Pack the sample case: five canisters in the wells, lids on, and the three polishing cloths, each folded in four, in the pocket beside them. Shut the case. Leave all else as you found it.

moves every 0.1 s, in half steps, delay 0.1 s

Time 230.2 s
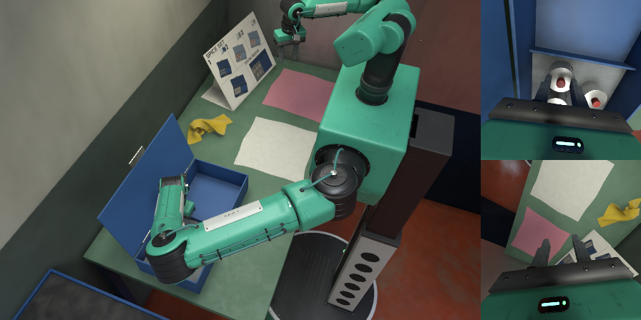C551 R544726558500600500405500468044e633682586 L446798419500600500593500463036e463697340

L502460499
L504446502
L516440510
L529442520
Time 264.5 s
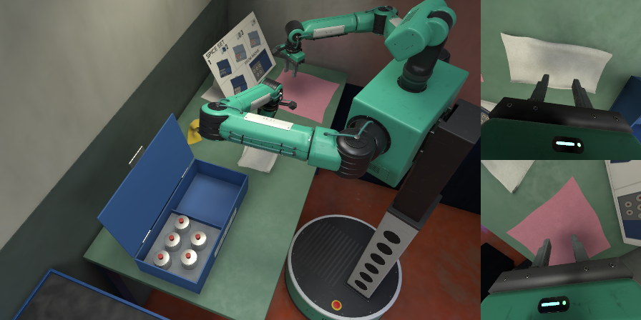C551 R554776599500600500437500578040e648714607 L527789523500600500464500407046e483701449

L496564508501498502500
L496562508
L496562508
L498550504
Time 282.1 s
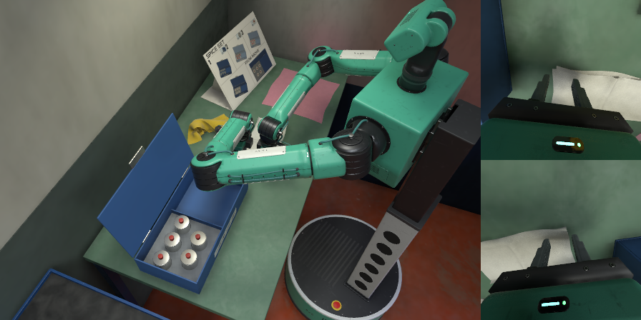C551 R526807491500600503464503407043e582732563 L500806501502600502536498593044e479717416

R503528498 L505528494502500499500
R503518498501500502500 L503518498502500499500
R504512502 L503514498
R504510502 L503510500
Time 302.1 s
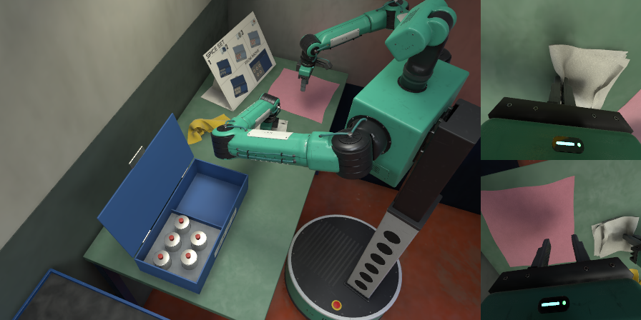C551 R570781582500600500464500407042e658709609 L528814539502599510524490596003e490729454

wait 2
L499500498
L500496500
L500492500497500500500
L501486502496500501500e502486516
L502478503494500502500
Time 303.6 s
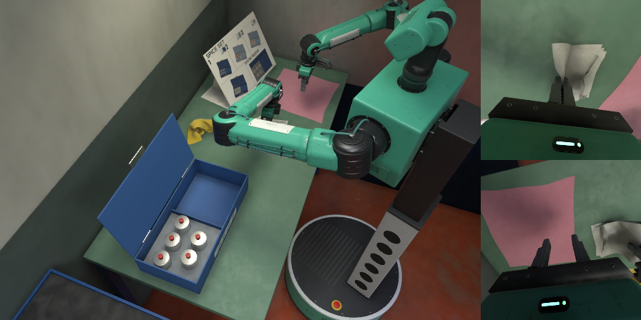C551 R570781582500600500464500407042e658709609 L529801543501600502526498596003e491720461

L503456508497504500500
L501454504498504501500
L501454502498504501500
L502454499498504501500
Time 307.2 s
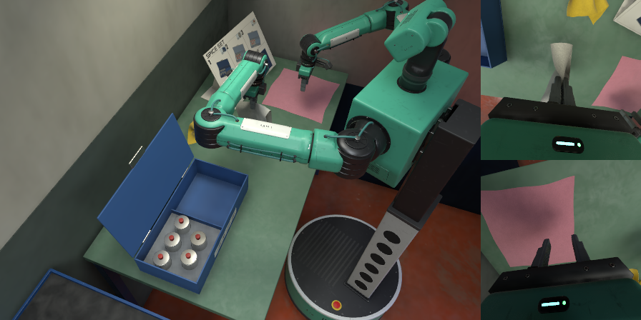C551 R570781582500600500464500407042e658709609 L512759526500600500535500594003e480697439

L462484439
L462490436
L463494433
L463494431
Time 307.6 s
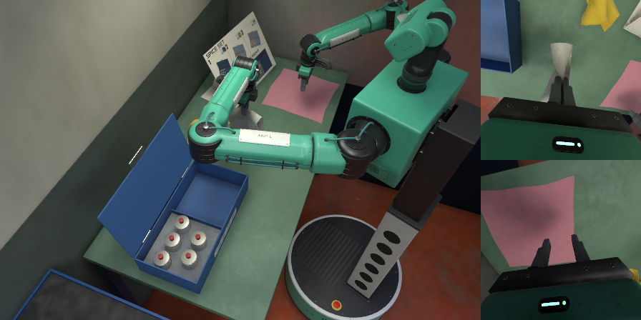C551 R570781582500600500464500407042e658709609 L503755514500600501536499593003e478695424

L463494431
L461494432e503492432
L461494432
L463494433
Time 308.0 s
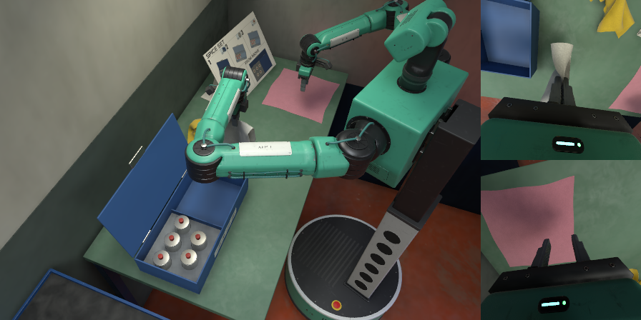C551 R569781582500600500464500407042e658709609 L495754499500600501536500593003e477695408

L461494432
L461494432
L464494432
L465496434
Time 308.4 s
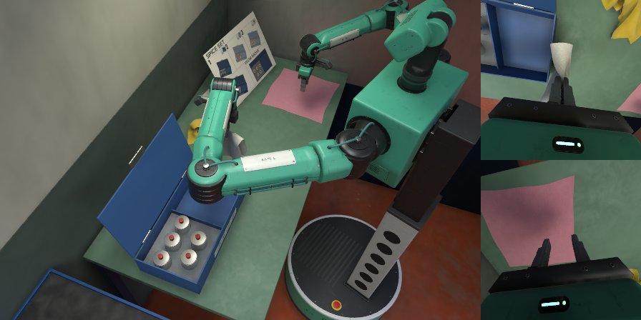C551 R569781582500600500464500407042e658709609 L485753483500600501536499593003e480695391

L468500442
L472506451
L479516461
L486524470
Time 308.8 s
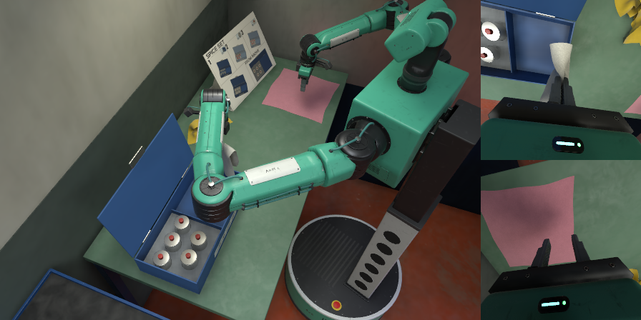C551 R569781582500600500464500407042e658709609 L478754471500600501536499593003e484696379

L493532483
L499538491e499506498
L501540494e499508506
L501540494e498508504
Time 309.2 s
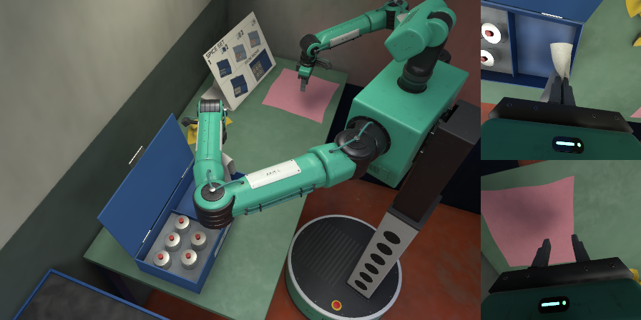C551 R569781582500600500464500407042e658709609 L476761467500600500536500593003e485698375

L501542494
L501540494
L502540496
L502538496
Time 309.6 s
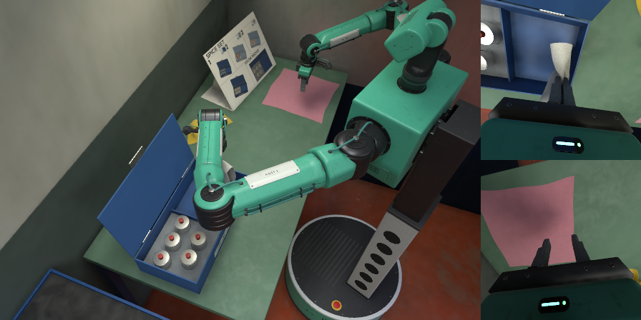C551 R569781582500600500464500407042e658709609 L476772466500600500536500593003e485700375

L500532497
L500524497
L502516499
L502510499
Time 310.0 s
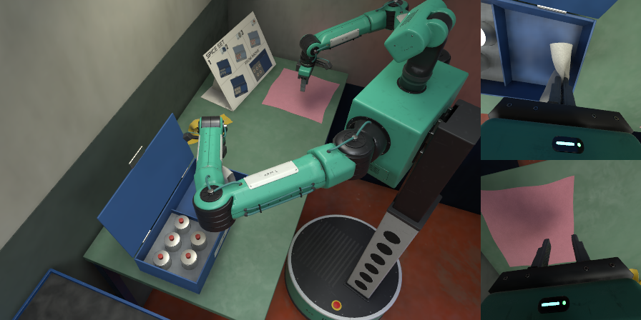C551 R569781582500600500464500407042e658709609 L475778466500600500536500593003e485703376

hold
hold
hold
hold
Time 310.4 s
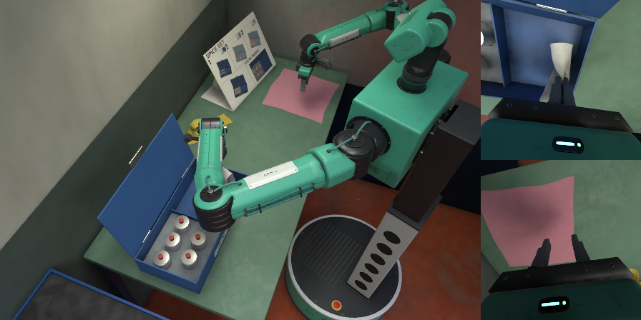C551 R569781582500600500464500407042e658709609 L475780466500600500536500593003e485703376

hold
L504498502
hold
hold
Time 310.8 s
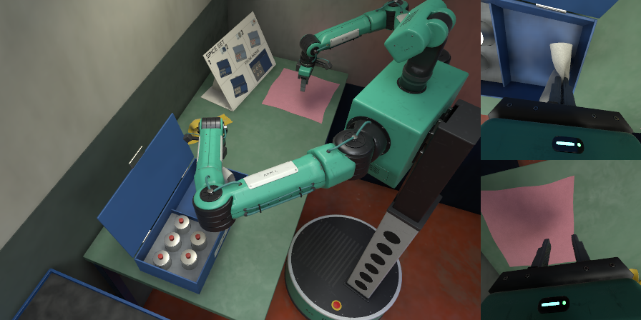C551 R569781582500600500464500407042e658709609 L476779466500600500536500593003e485703376

hold
hold
hold
hold
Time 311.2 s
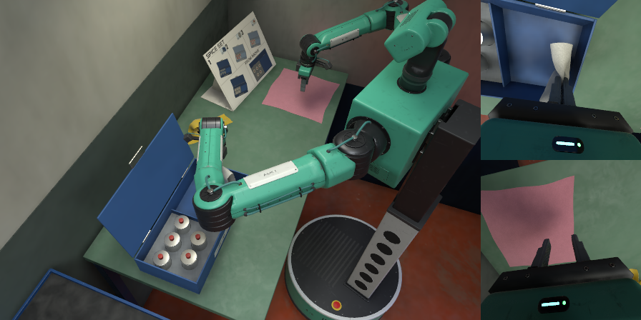C551 R569781582500600500464500407042e658709609 L476779466500600500536500593003e485703376

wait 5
L500500497
L501504494
L499508488
L498512487
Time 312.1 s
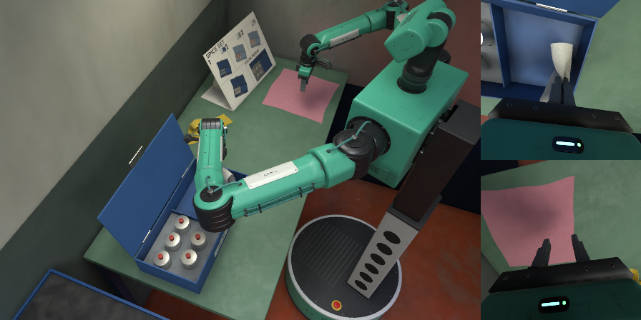C551 R569781582500600500464500407042e658709609 L475780466500600500536500593003e485703376

L497516485
L496518483
L494516482
L496516481502500499500
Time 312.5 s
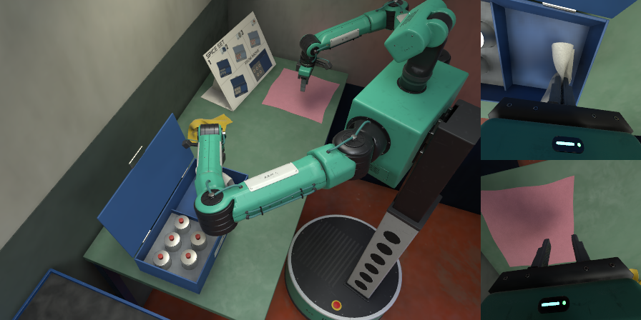C551 R569781582500600500464500407042e658709609 L474784462500600500536500593003e486704374

L496514481
L494514482504500499500
L494514482
L496512481503500498500
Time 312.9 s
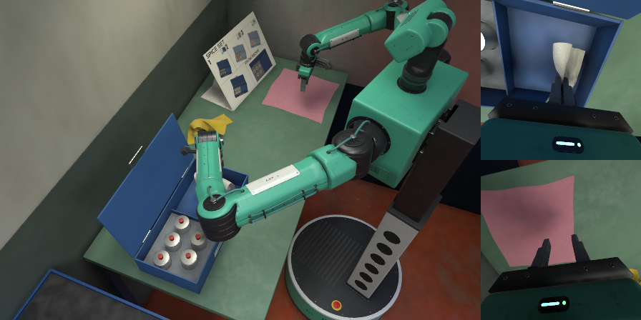C551 R569781582500600500464500407042e658709609 L472788458501600503536497593003e488705370

L496512481503500498500
L494514482504500499500
L496516483
L496516483503500500500
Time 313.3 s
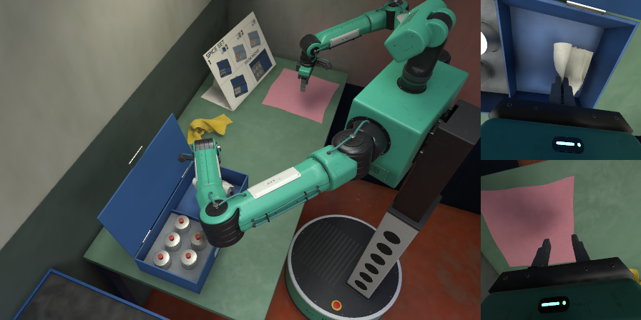C551 R569781582500600500464500407042e658709609 L471791455502600505536495593003e490706367

L496516483504500499500
L496516483
L497516482502500499500
L497518485503500498500
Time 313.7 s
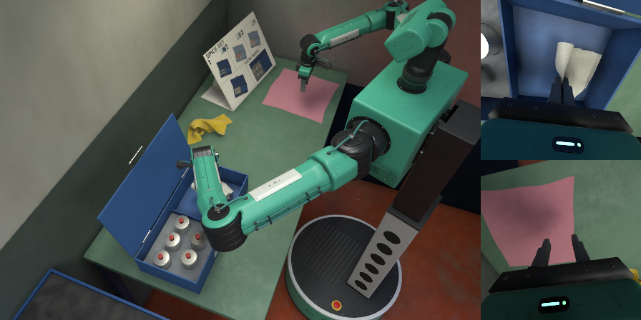C551 R569781582500600500464500407042e658709609 L470795451502600507536492593003e491706364

L497518485
L497516485503500500500
L497516485503500500500
L497518485504500499500
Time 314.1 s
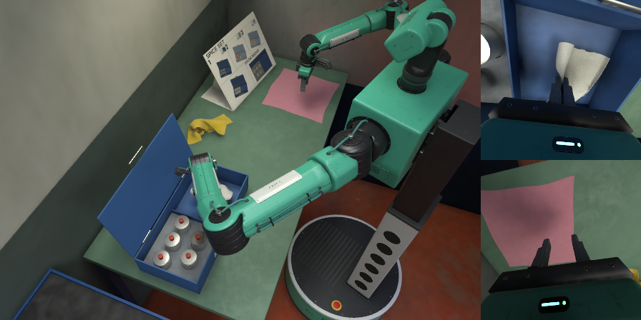C551 R569781582500600500464500407042e658709609 L468800448503600509536490593003e493707362

L497518485e500498500
L497518485502500499500
L496518488502500499500
L498520487
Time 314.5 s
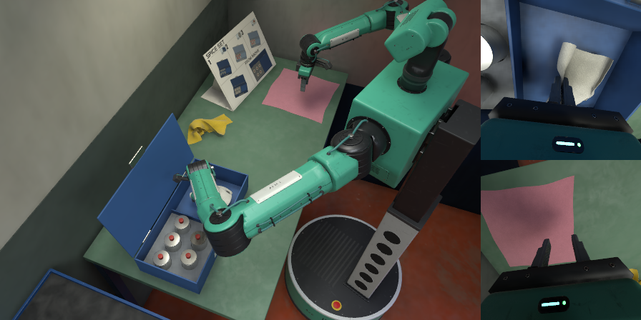C551 R569781582500600501464500407042e658709609 L467804445504599511536488593003e493707361

L498518487503500500500
L499516488
L499510491502500499500
L499506496
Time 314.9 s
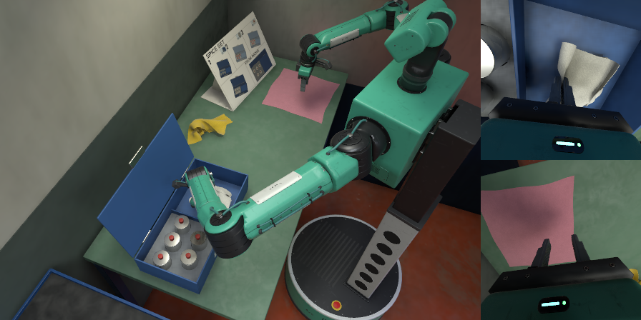C551 R569781582500600501464500407042e658709609 L466808442505599513536487592003e494708360

L500502497
hold
hold
hold
L502498496497500502514
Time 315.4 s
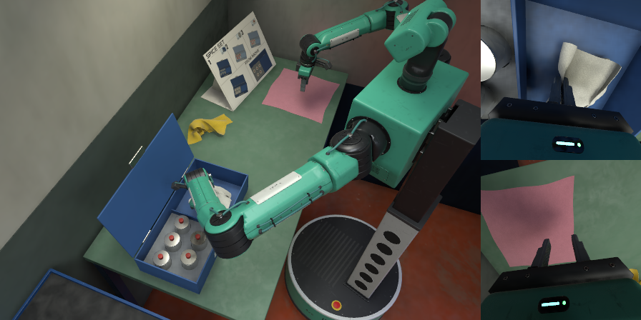C551 R569781582500600501464500407042e658709609 L466809442505599513536486592003e494708360

L500498493492500503517
L500498493492500503500
L500500493492500503507
L500500493491500504500
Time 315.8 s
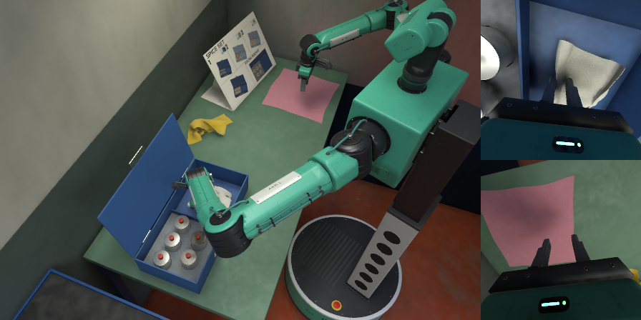C551 R569781582500600501464500407042e658709609 L465809440504600509536490593020e494708361

L497498492491500504506
L499498491491500504500
L500500493492500503500
L501498494
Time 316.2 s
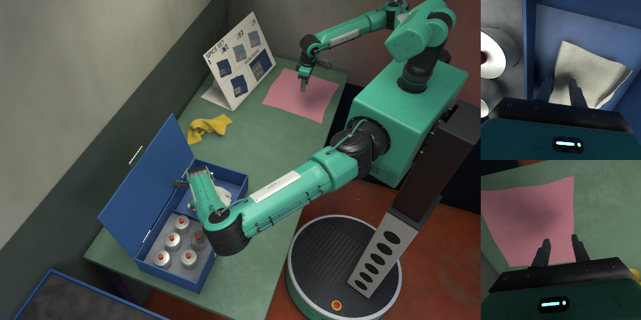C551 R569781582500600501464500407042e658709609 L465810439501600502536498593033e493708362

L500498497498500501500
hold
hold
L502494499
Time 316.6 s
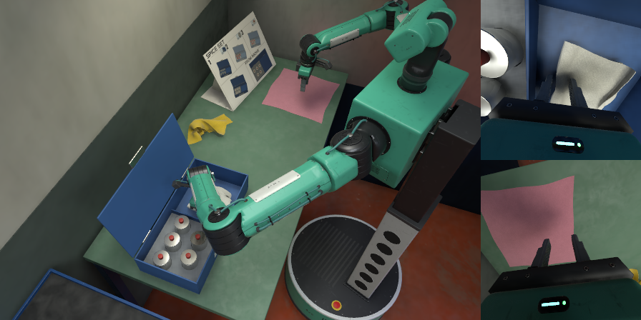C551 R569781582500600501464500407042e658709609 L464810438500600500536500593033e493708363

L502486499
L502478499
L503472498
L503466500
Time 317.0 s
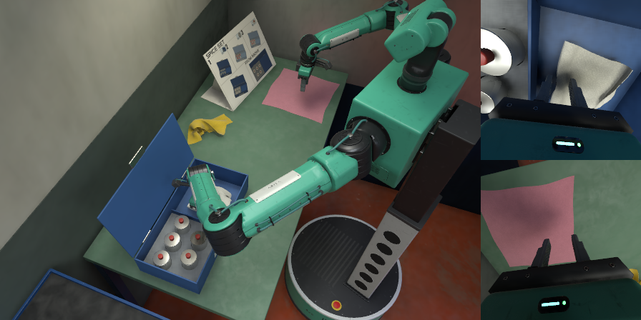C551 R569781582500600500464500407042e658709609 L464807438500600500536500593033e493707362

L504462502
L507456510
L508450519
L512446528
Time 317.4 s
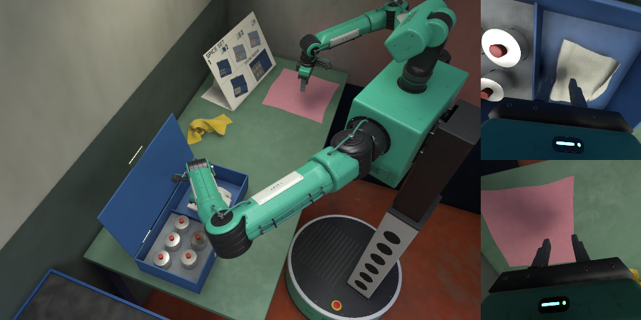C551 R569781582500600501464500407042e658709609 L465801438500600500536500593033e494706359

L515444531
L517442534
L518442532e489486515
L516444530
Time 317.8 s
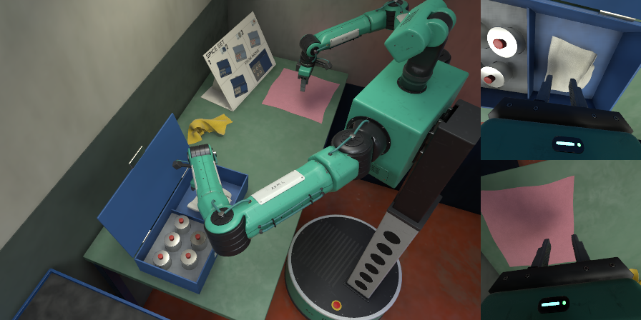C551 R569781582500600500464500407042e658709609 L467789444500600500536500593033e493704361

L514448530
L512462524
L508474514
L506488505
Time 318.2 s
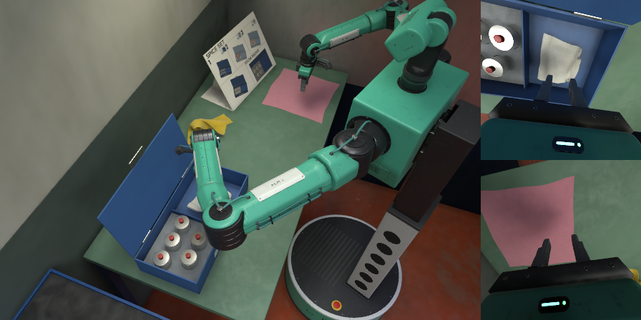C551 R569781582500600500464500407042e658709609 L470777451500600500536500593033e492702363

L503496500
L502498499
hold
L502498499500502500527
L503502498500508500500
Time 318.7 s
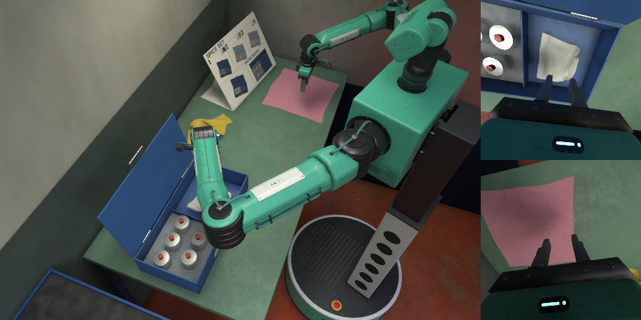C551 R569781582500600501464500407042e658709609 L471776452500600500536500593033e491701364

L503506498500514500500
L502510496500522500500
L502512496500530500500
L502514496500534500500
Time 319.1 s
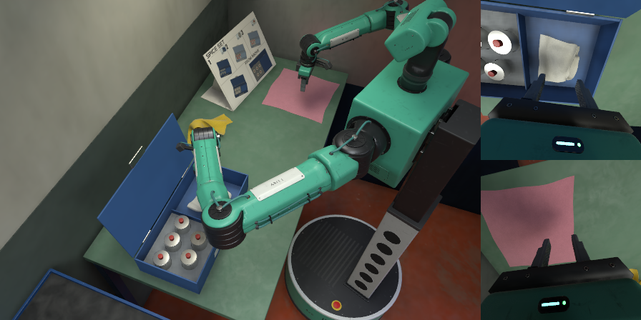C551 R569781582500600500464500407042e658709609 L471777452500600500546500589060e491702364

L501514494501534502500
L501514494501534502500
L502514496500534500500
L502514496500534500500
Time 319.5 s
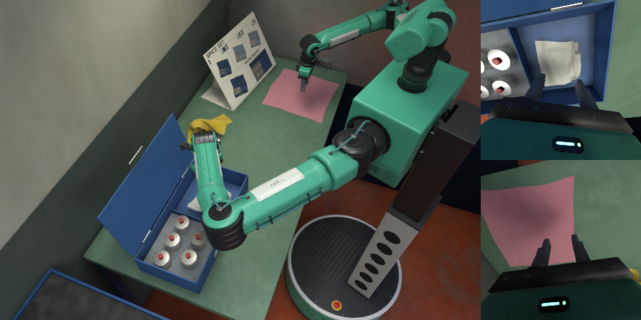C551 R569781582500600500464500407042e658709609 L470781451500600500567500574060e492703363

L502512496500532500500
L501512494500534500500
L501514494500534500500e496496505
L502514496500534500500
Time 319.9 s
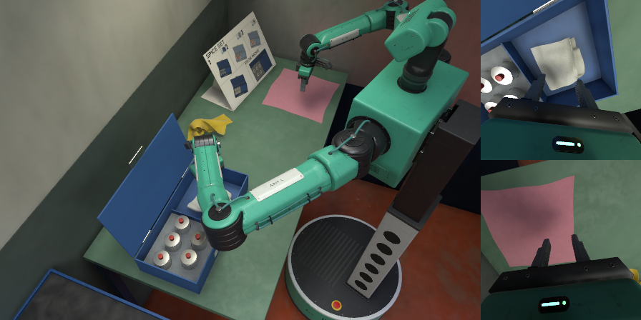C551 R569781582500600500464500407042e658709609 L470784450500600500582500558060e492704363

L502512496500534500500
L502514496500534500500
L501514494500532500500
L501514494500532500500
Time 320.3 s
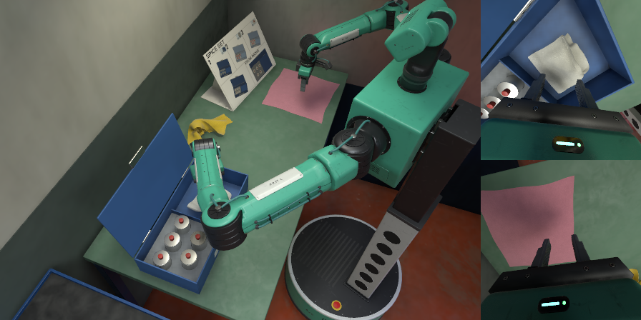C551 R569781582500600500464500407042e658709609 L470788449500600500595500531060e491703364

L502514496500534500500
L502514496502534499500
L502514496502534499500
L502514496500532500500
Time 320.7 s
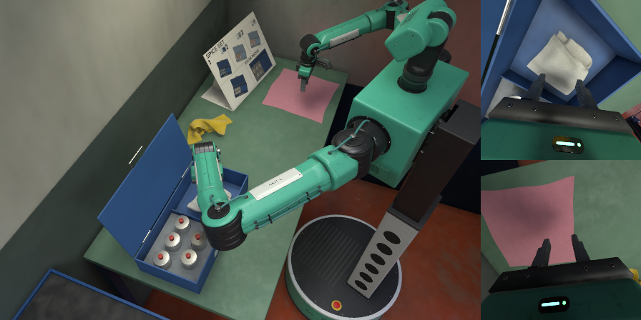C551 R569781582500600501464500407042e658709609 L470791448500600500600500509060e491704364

L502514496501534502500
L502516496501532502500
L502518496500530500500
L503526500500522500500
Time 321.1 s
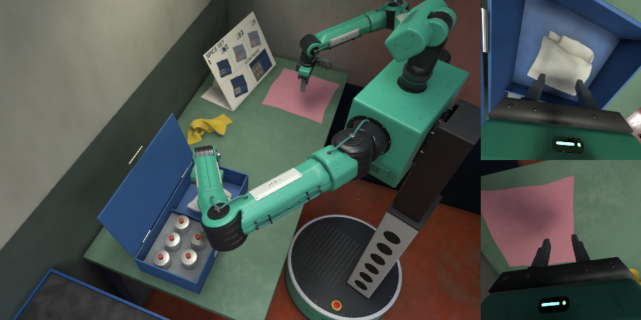C551 R569781582500600500464500407042e658709609 L470795447500600500598500481060e491705364

L505534507500514500500
L506540508500510500500e485508528
L505540507500508500500
L504538509501506502500
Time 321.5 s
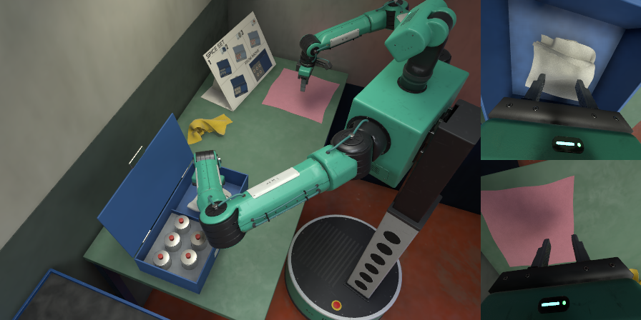C551 R569781582500600501464501407042e658709609 L470803448500600500595500468060e490707367

L507536510500506500500
L509524513500504500500
L509510516
L510502517
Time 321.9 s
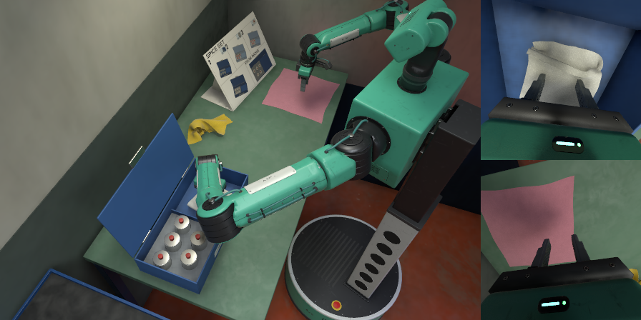C551 R569781582500600501464500407042e658709609 L471810451500600500593500464060e488710372

L511500519
L511500522
L511500522
L509500520
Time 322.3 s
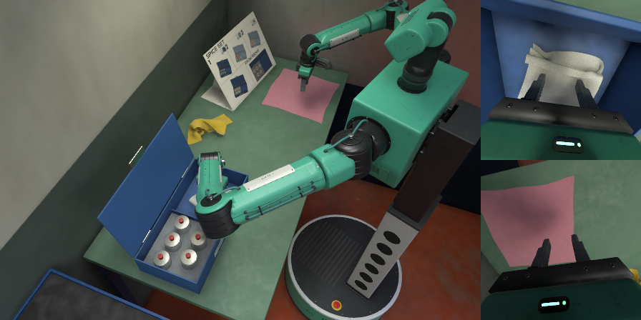C551 R569781582500600501464500407042e658709609 L473811455500600500593500464060e486711375

L509498520
L511498522
L511498522
L509498520
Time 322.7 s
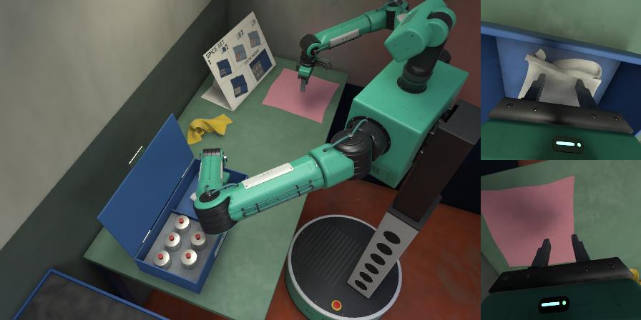C551 R569781582500600501464500407042e658709609 L475811460500600500593500464060e485712379

L509498520
L511500522
L511500519
L508498514
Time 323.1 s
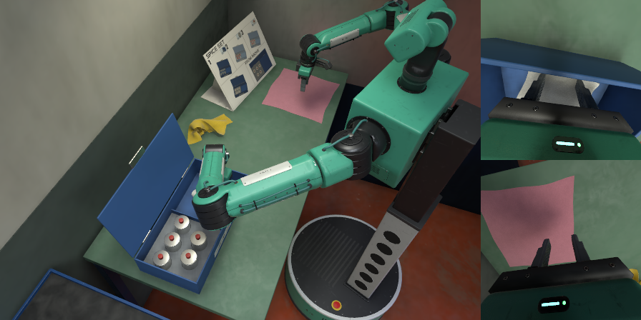C551 R569781582500600500464500407042e658709609 L476811465500600500593500464060e484713383

L507498510
L505498507
hold
L502498499
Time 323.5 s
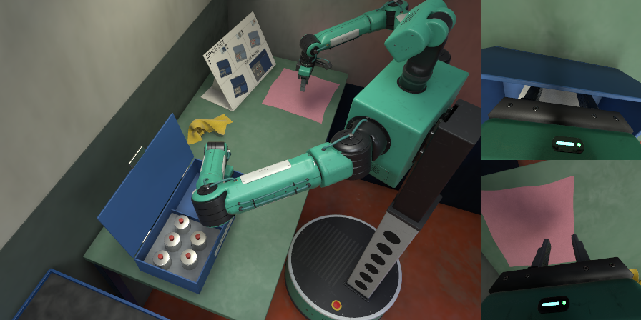C551 R569781582500600500464500407042e658709609 L478811467500600500593500464060e483714385

hold
hold
L502490499
L502480499
L502468499
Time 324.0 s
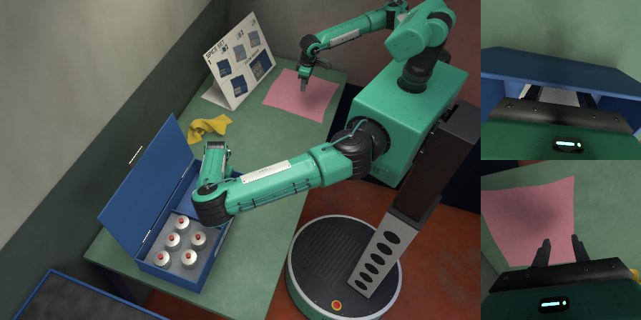C551 R569781582500600500464500407042e658709609 L477810467500600500593500464060e483713384

L502460499
L502456499
L503454498e499478496
L505446494
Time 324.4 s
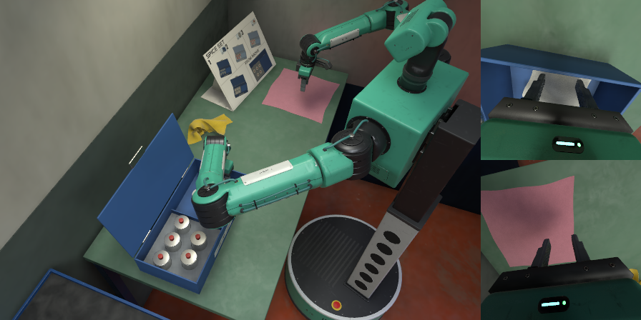C551 R569781582500600500464500407042e658709609 L478802467500600500593500464060e483711382

L510438490
L511434485
L513428484
L514428482
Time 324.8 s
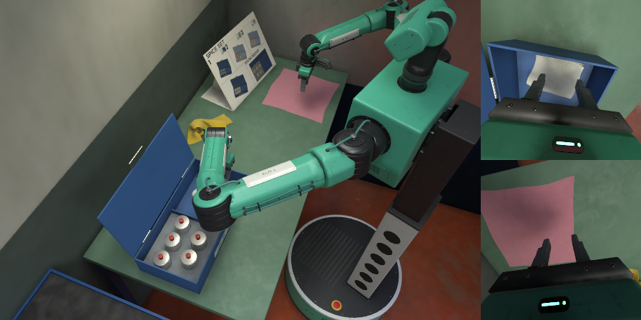C551 R569781582500600500464500407042e658709609 L479788465500600500593500464060e485705377

L516430484
L512444486
L509460491
L505480494
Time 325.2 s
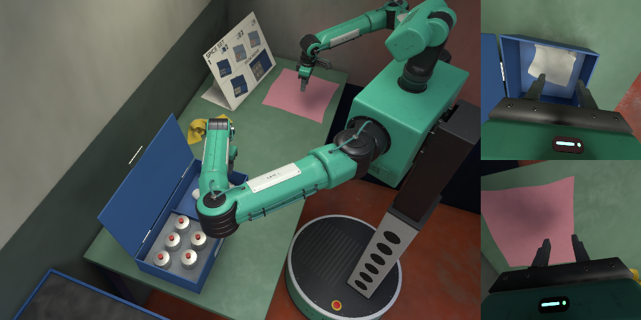C551 R569781582500600500464500407042e658709609 L482775461500600500593500464060e487701371

L503494498
hold
hold
L502498499500504500491
L499500496500510500500
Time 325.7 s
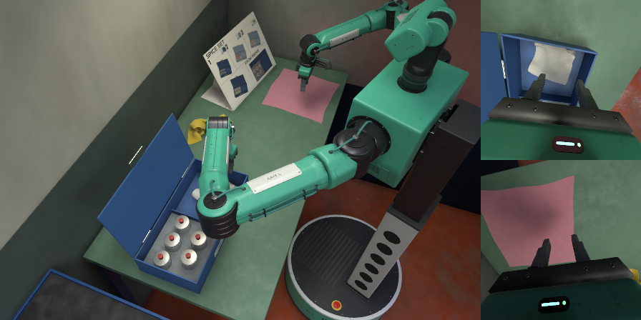C551 R569781582500600500464500407042e658709609 L482774461500600500593500464060e488701370

L498502494500516500491
L496502491500522500491
L493502490500528500500
L492504489500532500500
